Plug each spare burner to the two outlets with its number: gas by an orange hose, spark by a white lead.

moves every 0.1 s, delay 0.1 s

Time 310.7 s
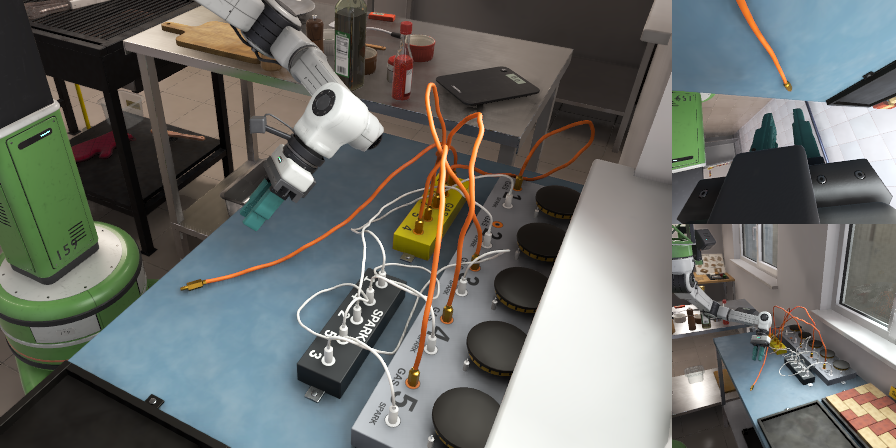C538 R463658449436571471530489405023e468608541

R485527491504492510500
R489520495503495507500
R495511498
R498504499
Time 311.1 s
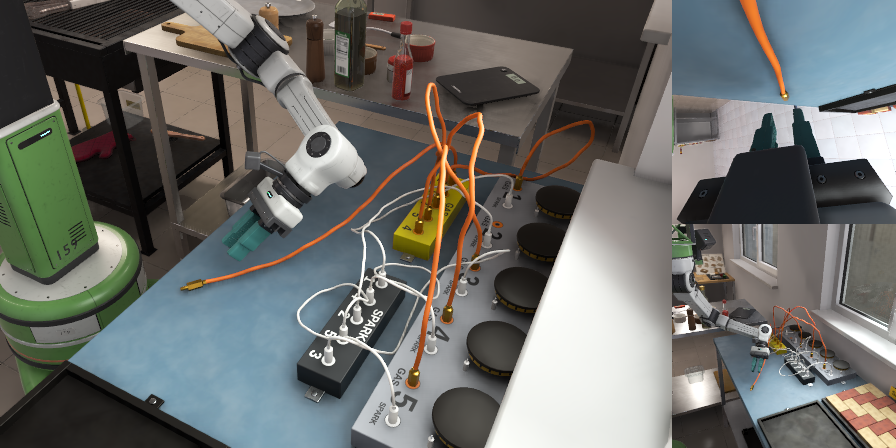C538 R456669445429562467542500409023e463616537

hold
hold
hold
R486506494499497500500
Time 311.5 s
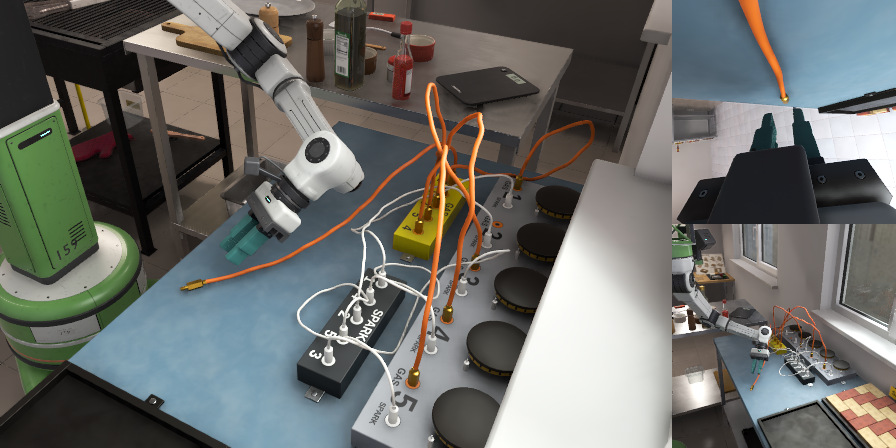C538 R456671445429562467543501410023e462616537

R473513488499496500500
R469516486499497500500
R475515487
R482514491
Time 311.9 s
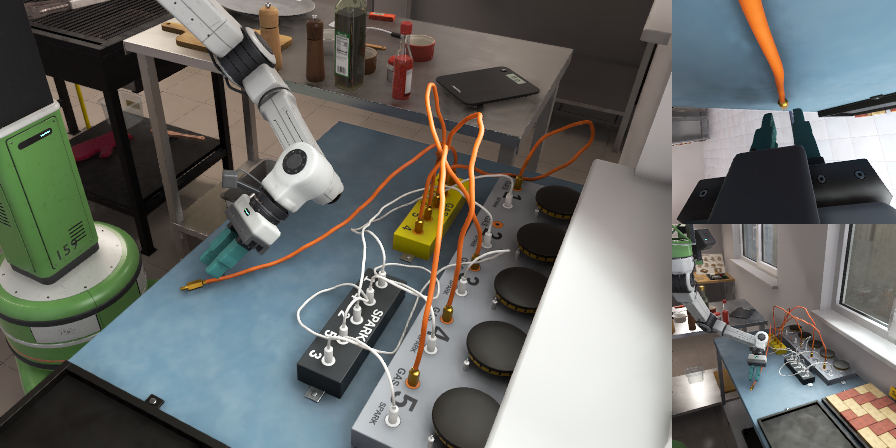C538 R446676440430561463546500411023e457621536

R489512494
R495508498
R498505499
R500503500
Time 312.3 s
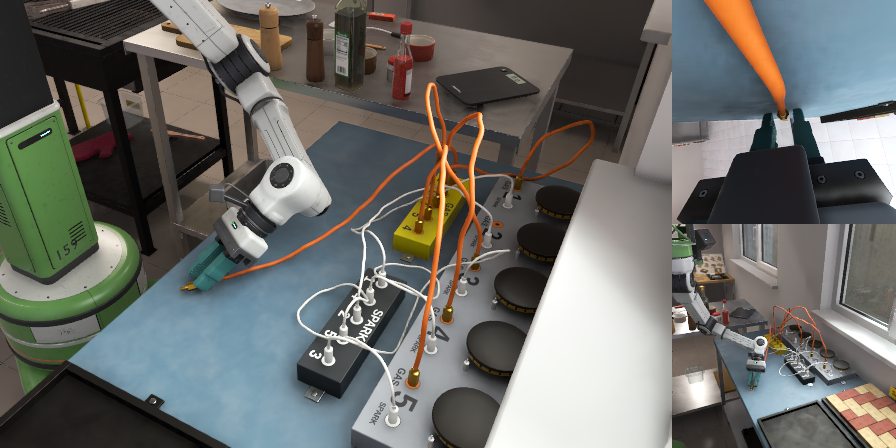C538 R442680438430561463546499411023e454623534

R500501500
hold
R500501500500500500477
hold
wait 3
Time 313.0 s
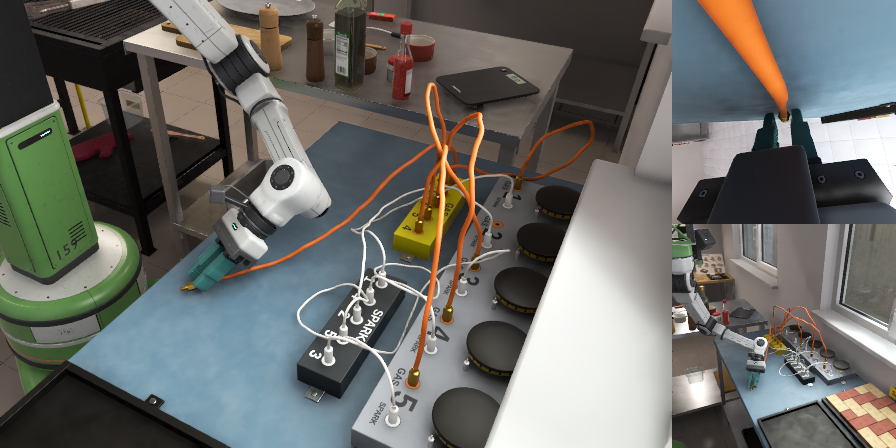C538 R442680438430561463546500411020e454624534

hold
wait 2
R500498500
R500493500500500499500
R501483500500501498500e508493507
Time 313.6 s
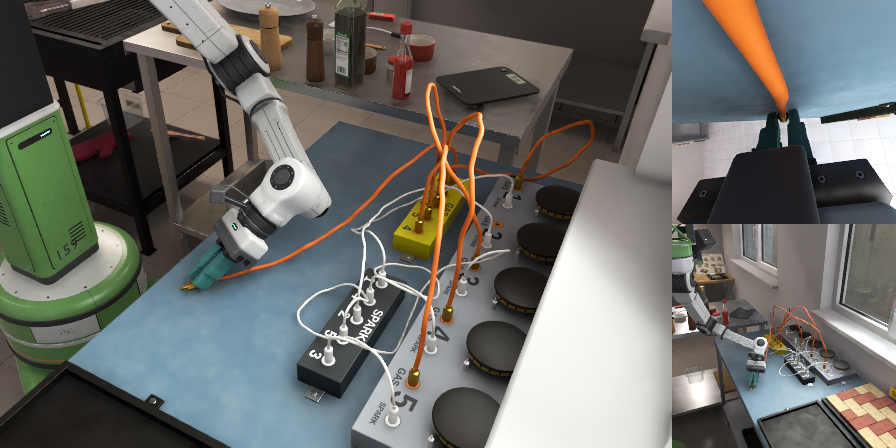C538 R442680438430561463546500411013e454624534

R502472502499502496500e513488509
R506461505499504492500
R512453509498506489500
R520452514498508488500
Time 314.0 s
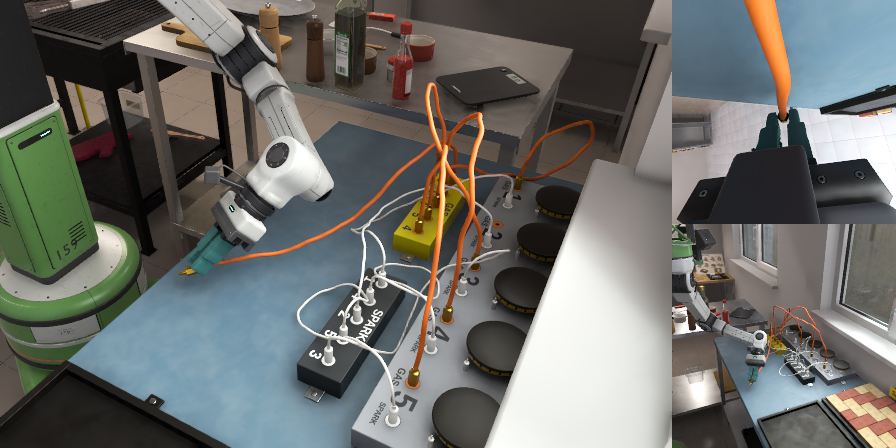C538 R443670439433565465544496410013e458619538

R527455519498509488500
R534461524498509487500
R539468528498508486500
R543475531498508486500e515467522
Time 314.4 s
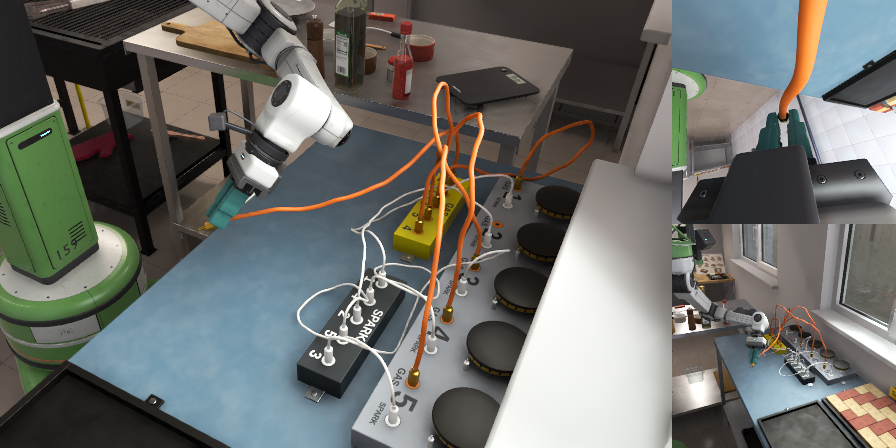C538 R454651446443576470531486406013e468607544

R546481532498508486500e512468522
R548486533498508486500e507472521
R548490534498508486500e503475521
R549493534498509486500e500477520
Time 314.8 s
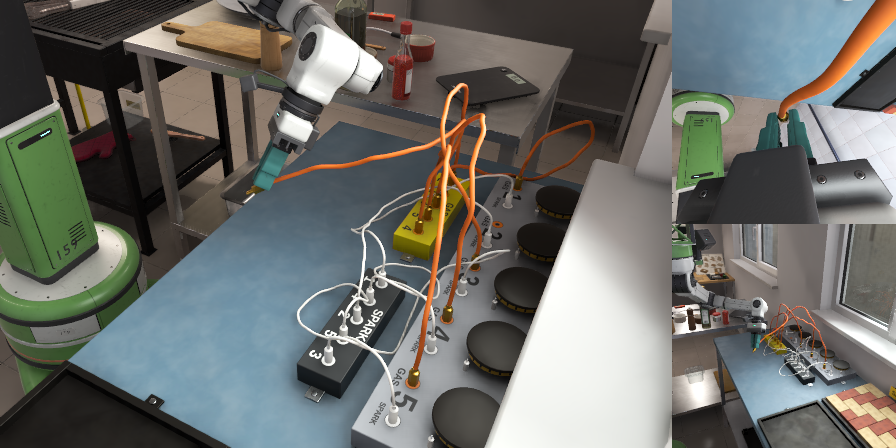C538 R473643460456586473516479404013e472595554

R549496534498509486500e498480518
R549498534498508486500e497482517
R549499534498508486500e496484517
R550499535498508485500e495486515
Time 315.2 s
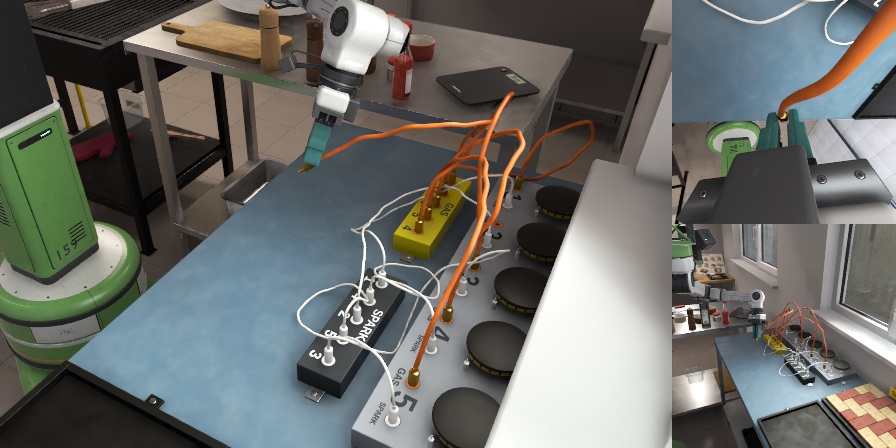C538 R493641474470592475499474403013e472586561

R550499534498508485500e494488514
R549500535498508486500e494490512
R549500534498508486500
R550499533498508485500
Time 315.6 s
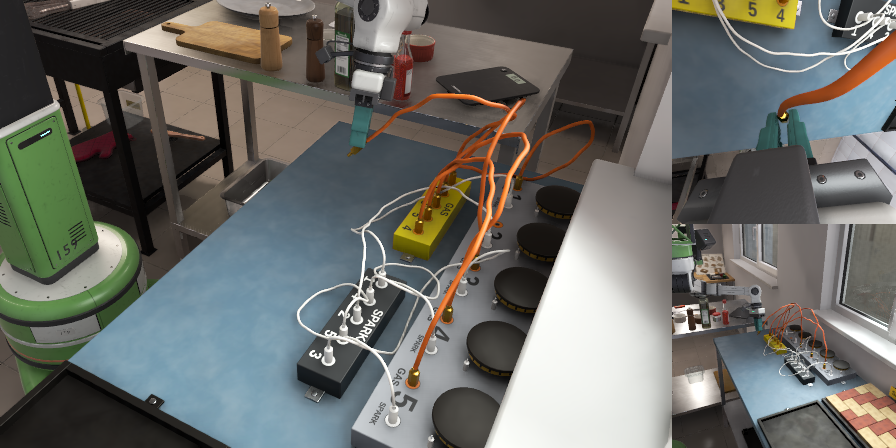C538 R514641489487596475482473405013e470581567

R551499530498509485500
R554499527498509485500e502496500
R556500521498508485500e508496494
R558500510498508485500e513500486
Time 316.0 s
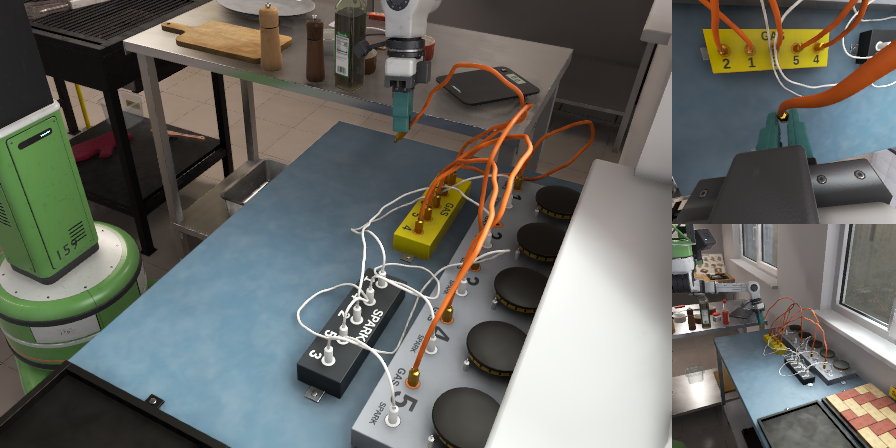C538 R535640502503596473465475410013e469579569

R557500497498508485500e519502478
R552500479498508485500e521503473
R544501464498508485500e522504469
R535505452498508485500e519508467
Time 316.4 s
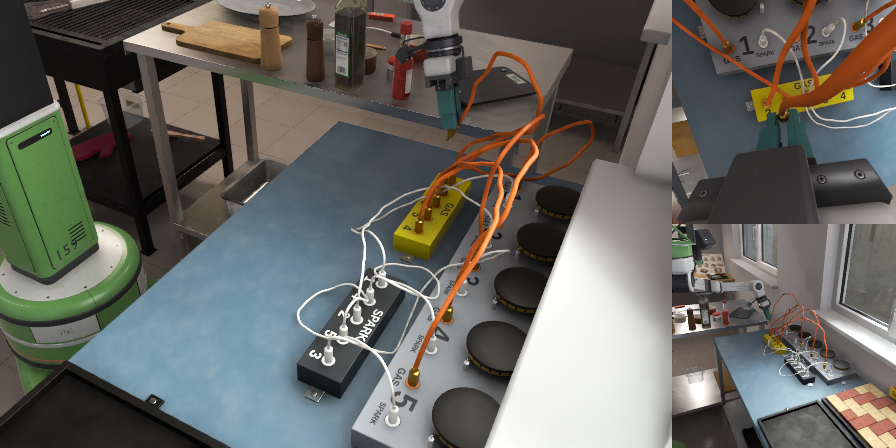C538 R559640502519593468450481415013e476580561

R529510448498508485500e515511467
R523521450497508486500e510518467
R519531456497508486500e505524468
R514539467497508487500e498529473
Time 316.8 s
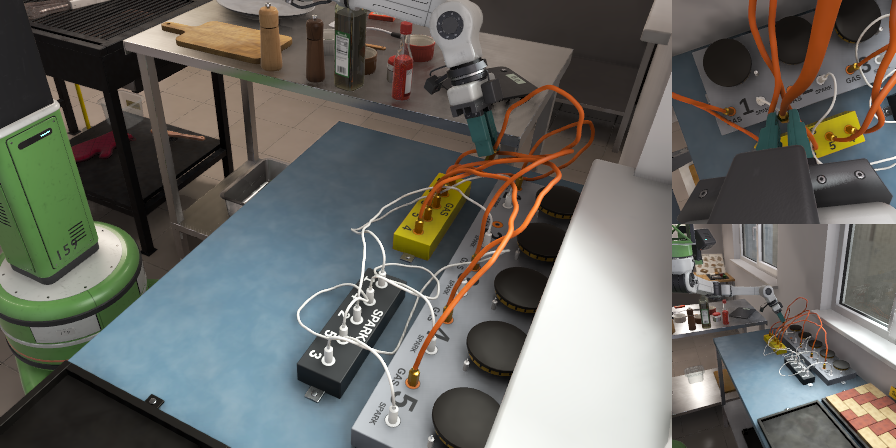C538 R572645483533587463438491422013e482584547

R508542479498507488500e494530478
R503537489499504492500
R500527494
R500514497499500499500
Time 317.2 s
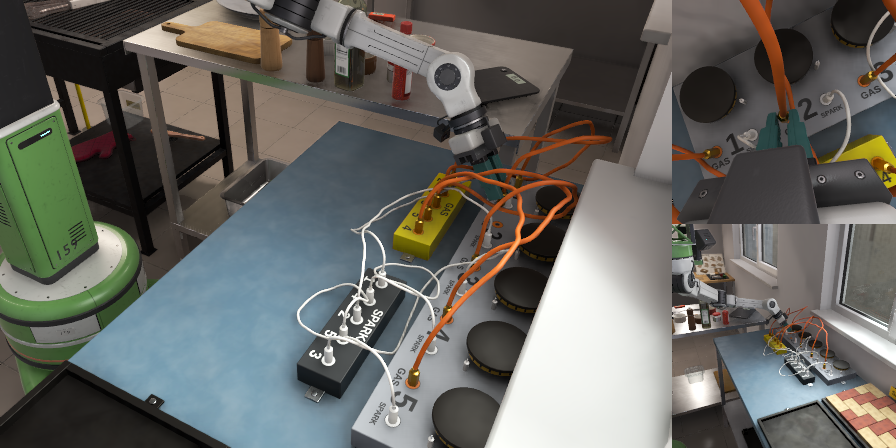C538 R576661473542580457430499429013e481595538

R500505498
hold
hold
hold
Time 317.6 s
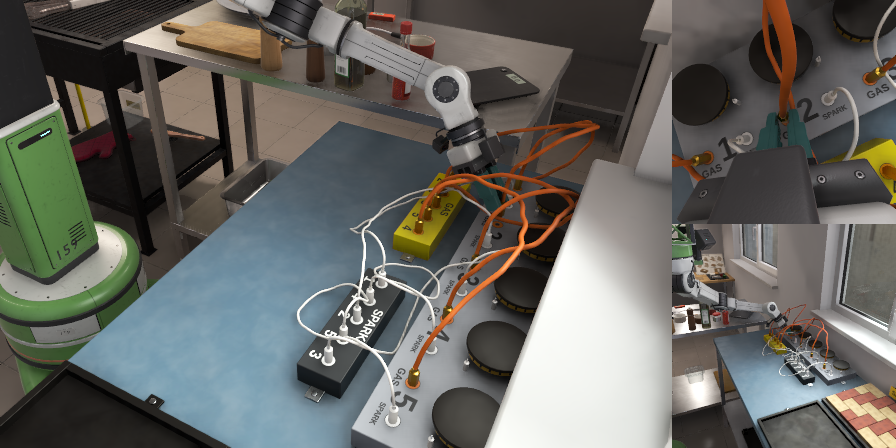C538 R576665473543579457430500429013e480597535

hold
hold
R500500500
hold
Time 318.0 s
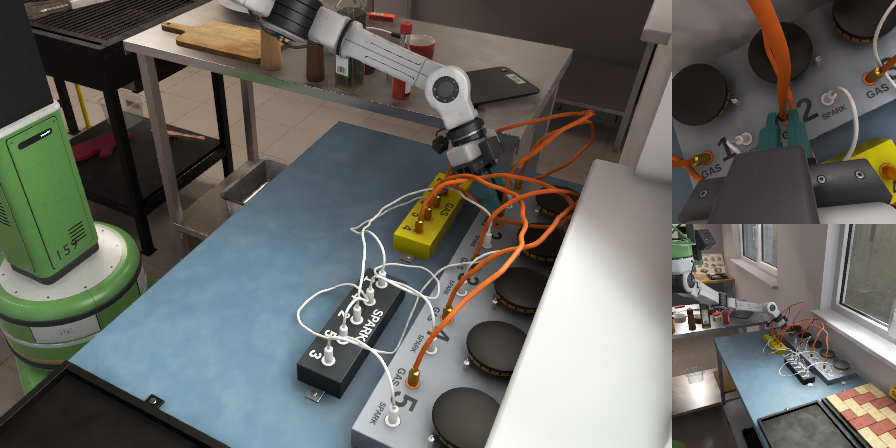C538 R576665473543579457429499429013e480597536

hold
hold
hold
hold
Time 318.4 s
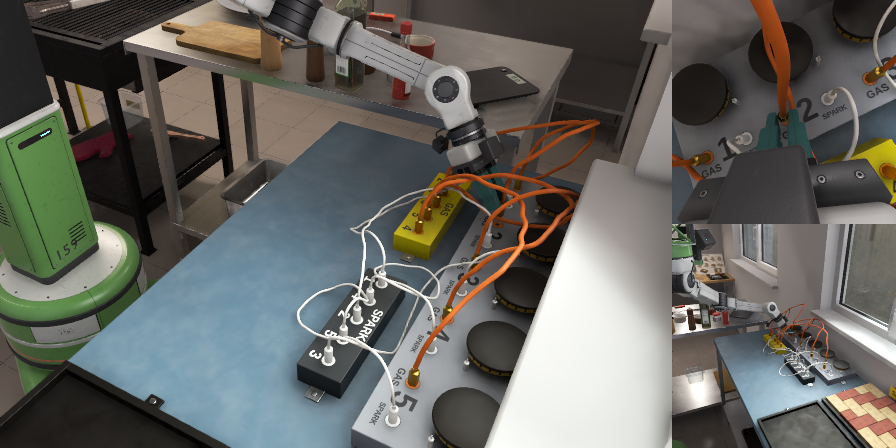C538 R576665473543579457429499429013e480597536

hold
R500503499
R499505499
R499507499
R500506500
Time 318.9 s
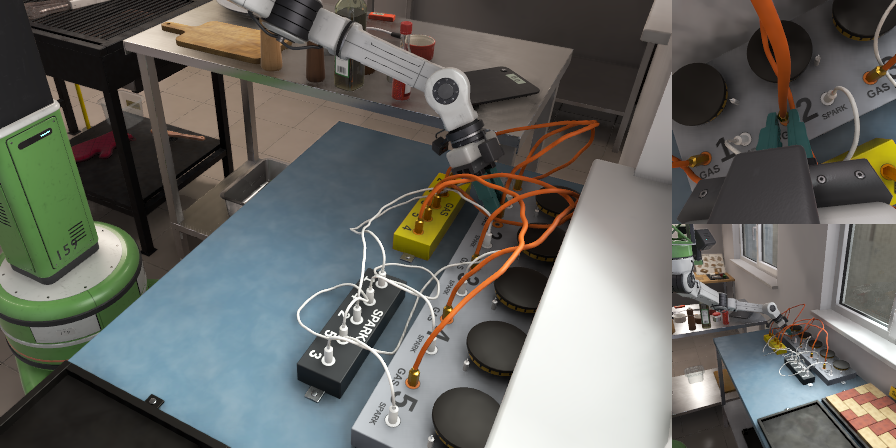C538 R576665473543579456429499429013e480598535

R500507499500500499500
R500506499
R500505500
hold
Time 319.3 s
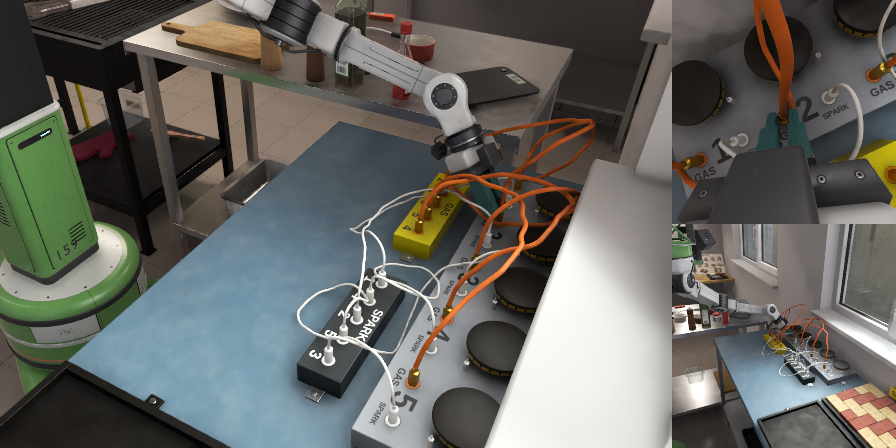C538 R576668472544579456429500429013e480599534

R500504500
hold
hold
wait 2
R499508500501500500500
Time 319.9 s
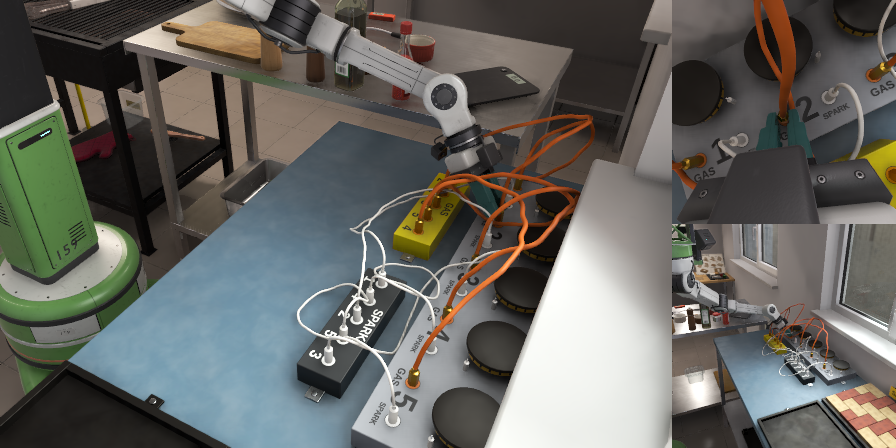C538 R576668472544578456429500429013e479599534

R499512500501500499500
R498513500
R498514500
R498517500
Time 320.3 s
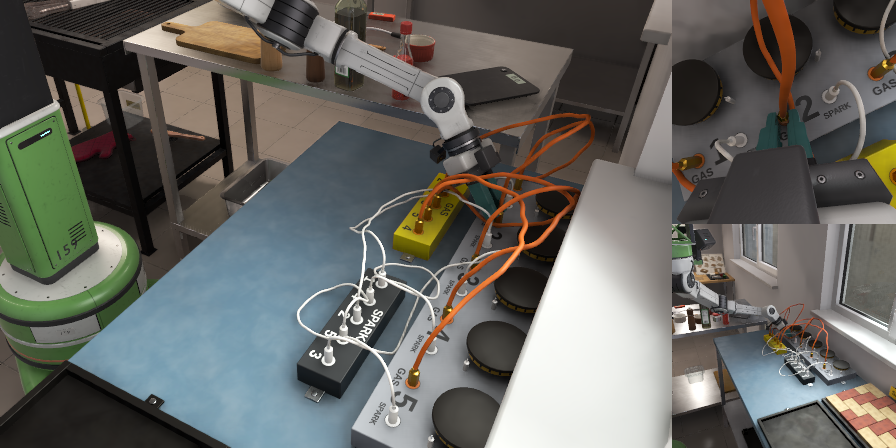C538 R576669472545577456429501429013e479600534

R498517499502500500500
hold
hold
hold
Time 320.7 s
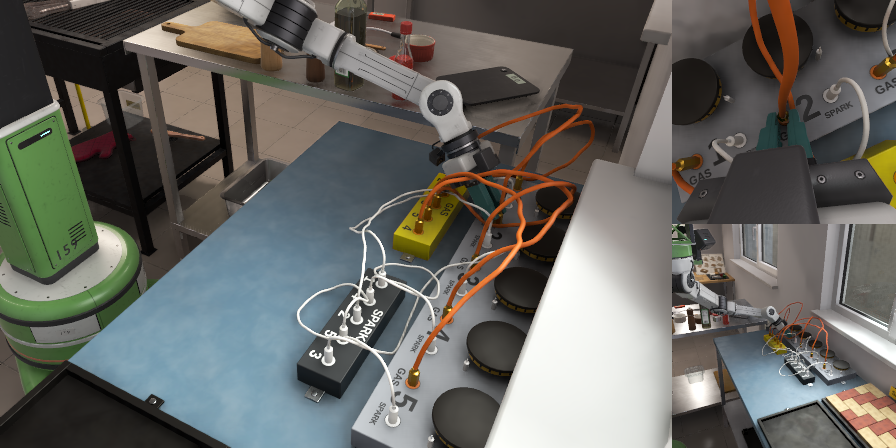C538 R576670473546577455429501429013e478601533

hold
hold
hold
hold
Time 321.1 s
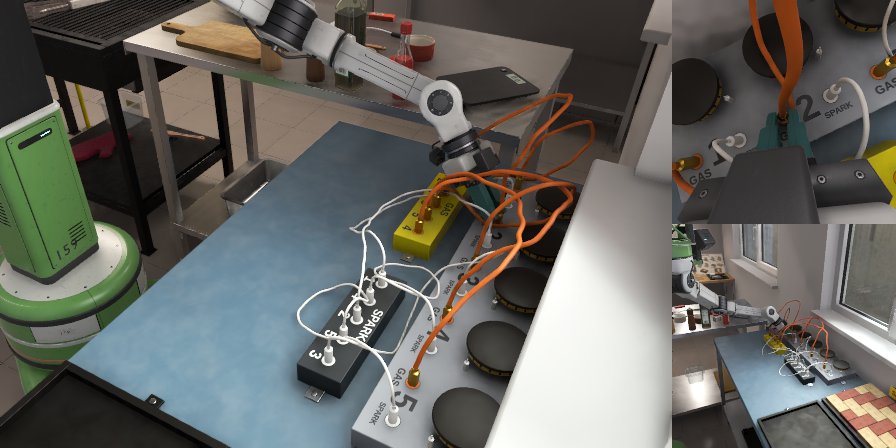C538 R576670473546577455429501429013e478601533

hold
hold
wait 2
R499507500502500503500
R500499500502500504500
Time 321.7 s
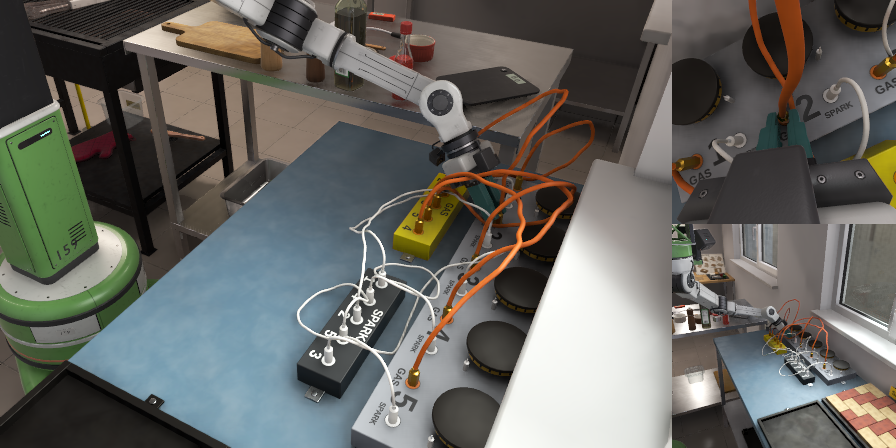C538 R576670473546577455429501429013e478601533

R500497500
hold
hold
hold
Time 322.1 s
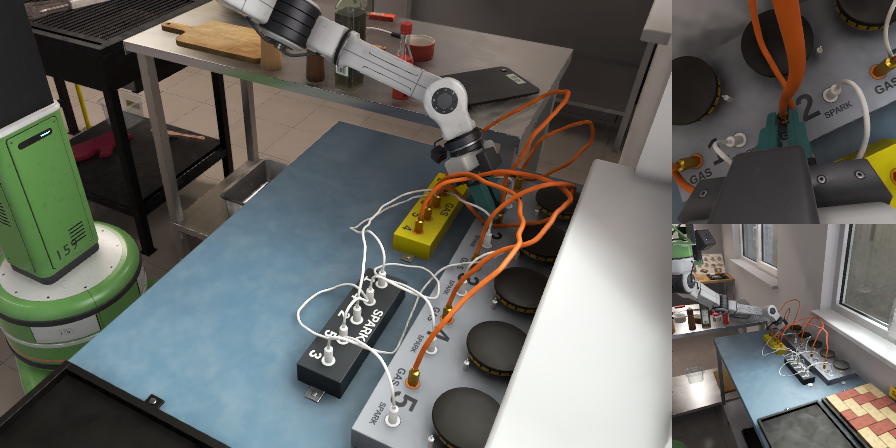C538 R576670473543579457429500429013e479600533

hold
hold
hold
R500497500500500500510
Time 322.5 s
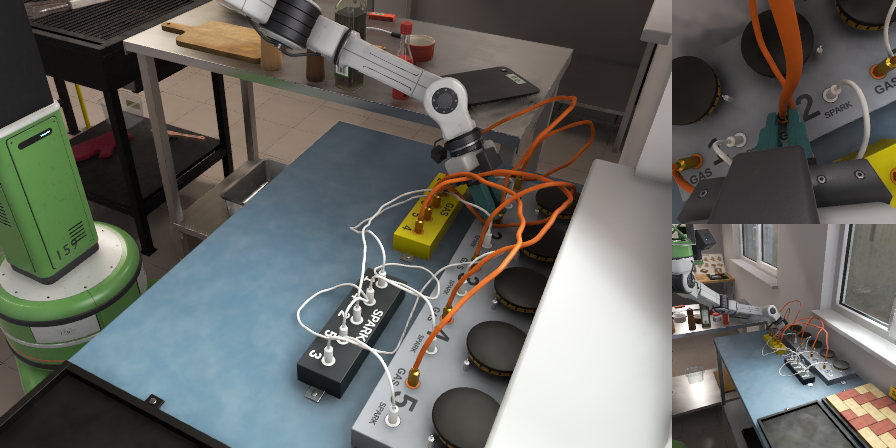C538 R576670473543579457429500429013e479600533

hold
hold
hold
hold
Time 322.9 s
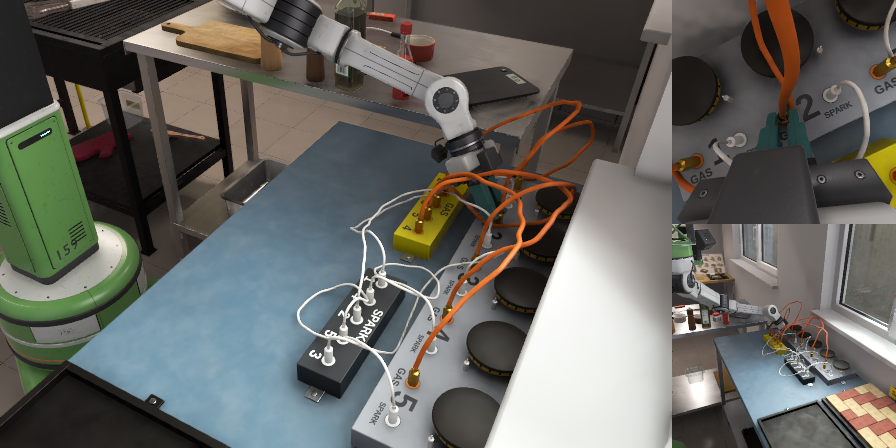C538 R576670472543580457429500429015e480599532

hold
hold
hold
hold
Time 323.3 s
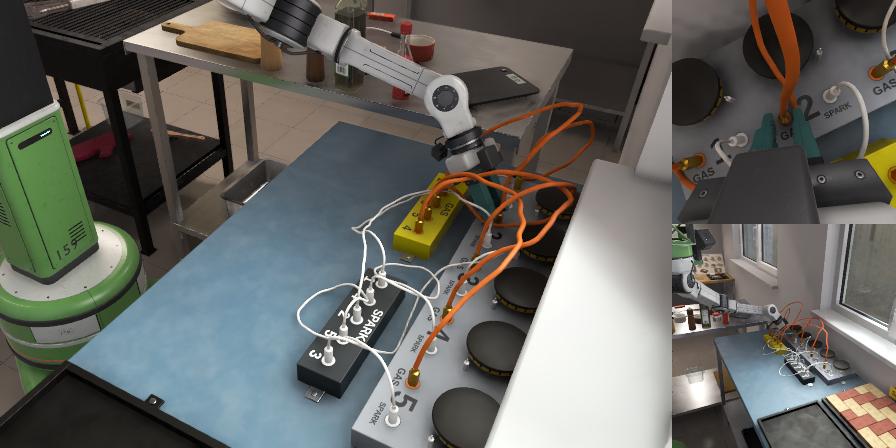C538 R576669473543579457429500429023e480599533

R495491503e498495513
R491480508e496492524
R485469516e491489537
R478464520500501500500e486489543
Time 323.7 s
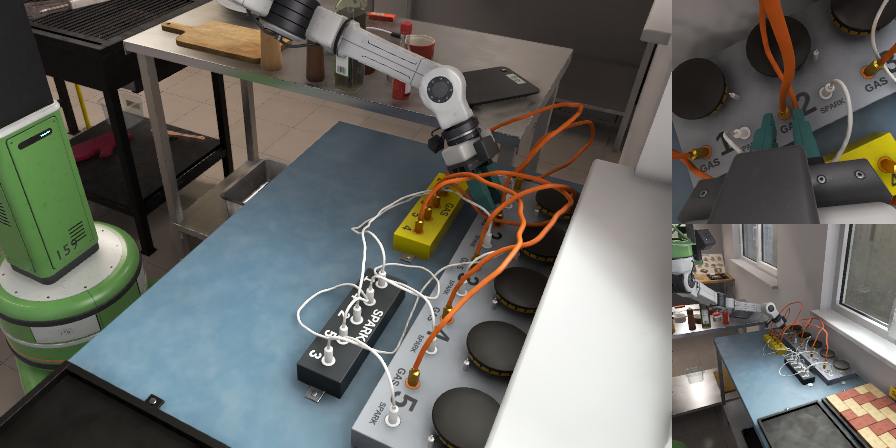C538 R574664475543579457429500429023e479598538

R472463524499505500500e481490545
R467466527499510500517
R463471529500514501500
R461475531500515501500
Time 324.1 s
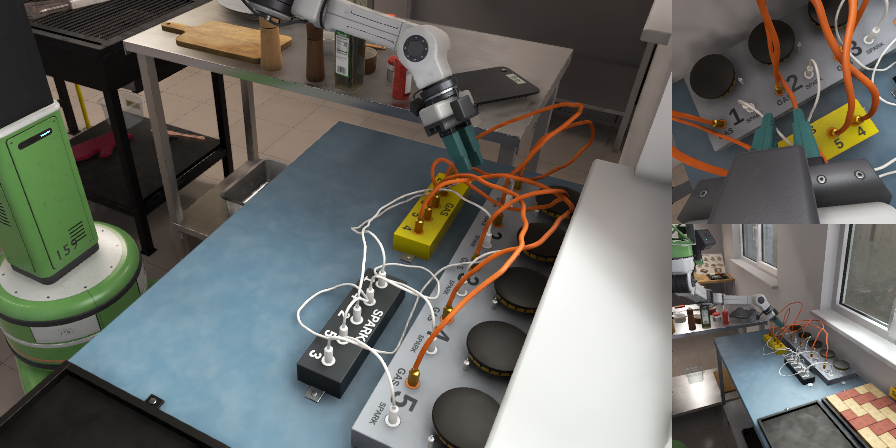C538 R562649485540578453424500436023e471594556

R459481531500515501500e469498533
R458487532500514500500e467499531
R460491530500514500500
R464495526500512500500
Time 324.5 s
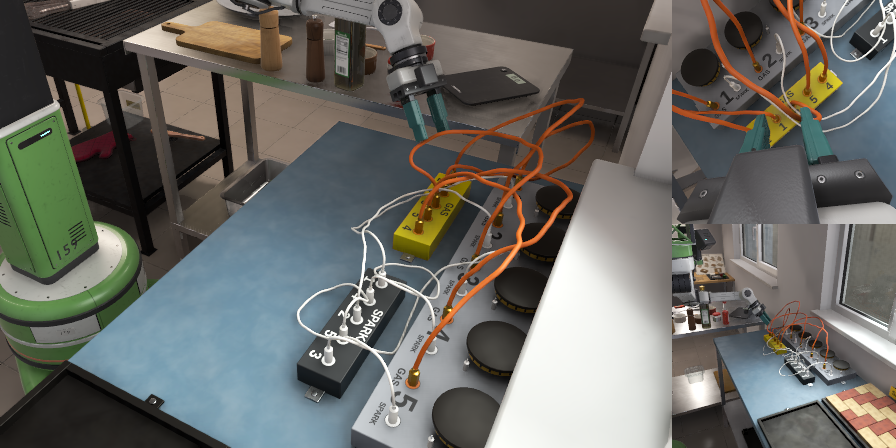C538 R545642498530579446412501452040e458593570

R473498520500509501500
R481500514500506501500
R490500507
hold
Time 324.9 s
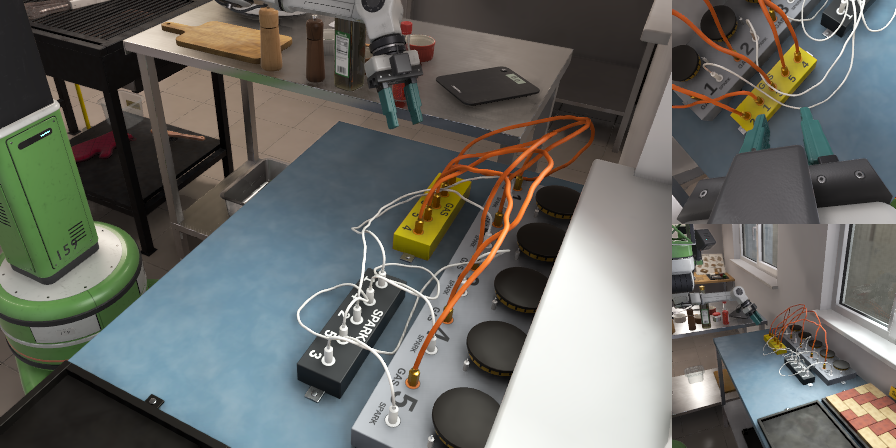C538 R534641506523579443407500463040e448595577

hold
hold
hold
hold
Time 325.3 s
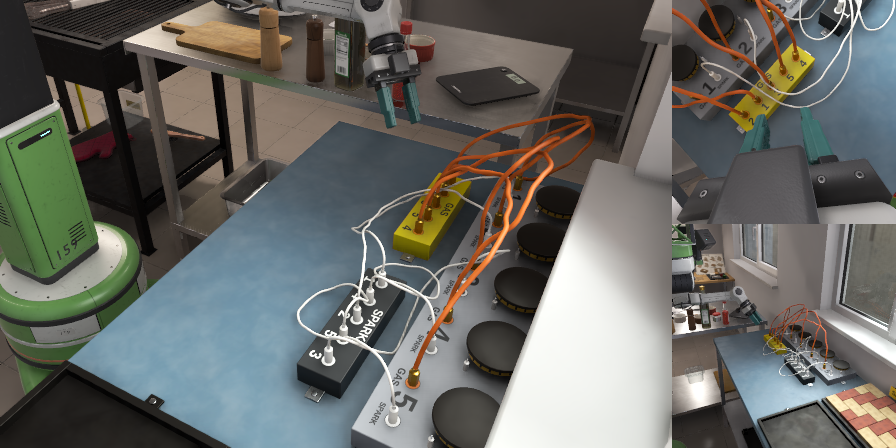C538 R534641506523579443407500463040e447595577

hold
hold
hold
hold
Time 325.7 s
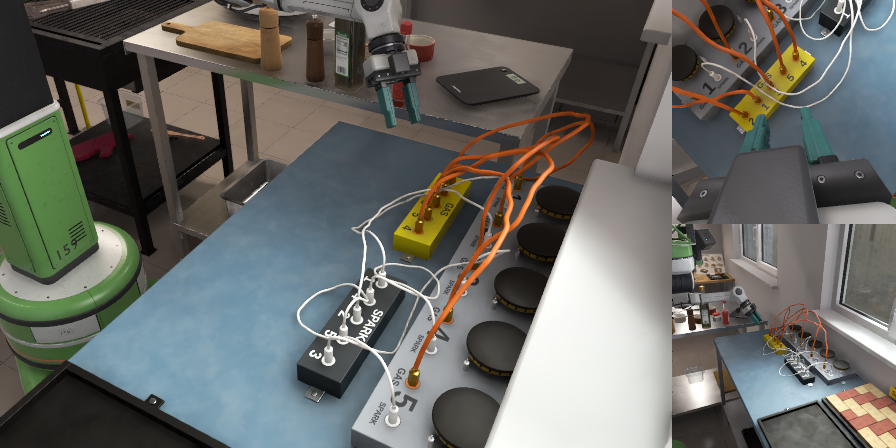C538 R534641506523579443407500463040e447595577

hold
hold
hold
hold
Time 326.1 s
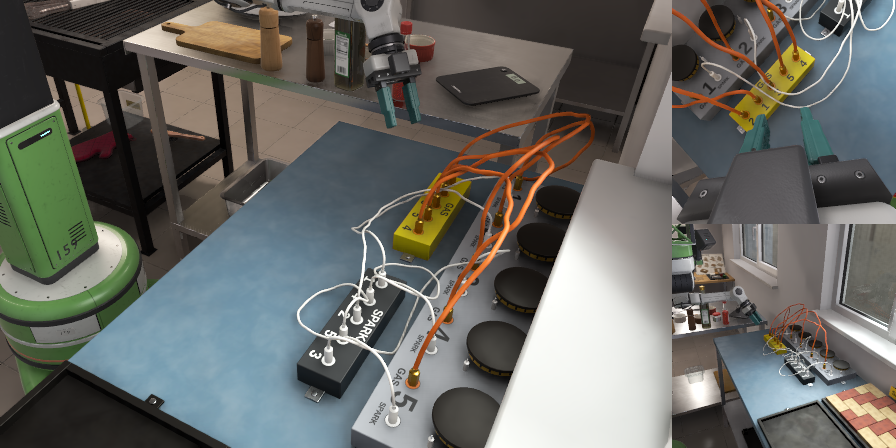C538 R534641506523579443407500463040e447595577

done
